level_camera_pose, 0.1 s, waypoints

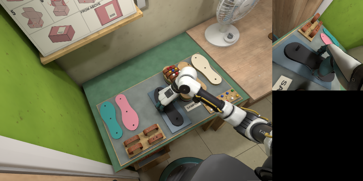R 20 846 356, -4 100 8, -90 0 -44, 61, tips 15 8 125, 24 82 125, 6 87 126, -10 43 56, -22 42 51. Base. Camera 896, -15 87 47, 99 17 0
R505711339496600508410500456061t500500500i500500500m500500500r500500500l500500500 B500500500

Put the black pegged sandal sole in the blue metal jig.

R505713339497600507410500456047t500513499i500493499m500493498r500499500l501499501 B499500500
